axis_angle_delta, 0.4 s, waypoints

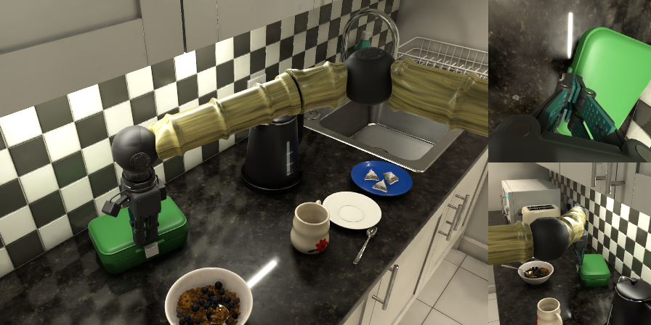R 905 -491 88, 6 -6 -100, 50 -86 8, 0. Camera 724 210 751, -4 -82 -56, -100 5 0

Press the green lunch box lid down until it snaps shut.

position: -0.1 0.1 0.1; rotation: 0.66 0.69 0.30 0.8; gripper: 0.5
